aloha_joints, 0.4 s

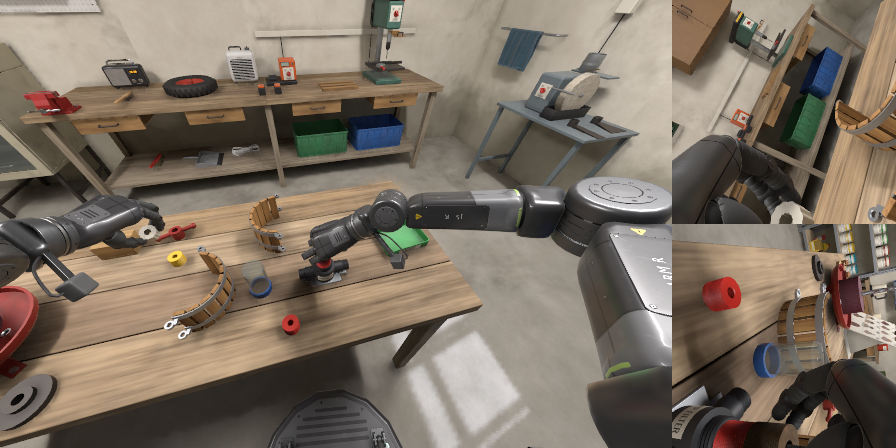R joints 93 37 -105 106 -77 29 108, 460 0 117, 50 25 -83, -46 89 0, 41, tips 15 19 125, 23 75 125, 7 75 125, -10 40 66, -21 39 60. L joints 128 96 -121 129 60 -41 11, 446 360 236, 46 15 -88, -79 51 -33, 22, tips 15 -27 124, 24 -64 126, 6 -65 125, -10 -43 56, -22 -42 51. Torso joints 272. Base. Head -4 42. Camera 102 -5 584, 70 -6 -71, -8 -100 1
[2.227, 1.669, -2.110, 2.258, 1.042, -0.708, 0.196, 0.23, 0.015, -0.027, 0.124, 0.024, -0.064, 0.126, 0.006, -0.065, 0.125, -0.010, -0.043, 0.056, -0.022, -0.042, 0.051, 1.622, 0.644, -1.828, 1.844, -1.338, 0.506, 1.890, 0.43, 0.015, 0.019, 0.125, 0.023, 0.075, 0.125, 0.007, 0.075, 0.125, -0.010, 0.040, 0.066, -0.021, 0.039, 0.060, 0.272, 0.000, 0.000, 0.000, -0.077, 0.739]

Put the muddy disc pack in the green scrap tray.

[2.227, 1.669, -2.110, 2.258, 1.043, -0.707, 0.194, 0.08, 0.017, -0.047, 0.118, 0.022, -0.053, 0.122, 0.006, -0.056, 0.122, -0.010, -0.043, 0.056, -0.021, -0.041, 0.052, 1.623, 0.643, -1.829, 1.844, -1.339, 0.506, 1.891, 0.36, 0.015, 0.018, 0.125, 0.023, 0.068, 0.125, 0.007, 0.068, 0.125, -0.010, 0.040, 0.066, -0.022, 0.039, 0.059, 0.272, 0.000, 0.000, 0.000, -0.077, 0.739]
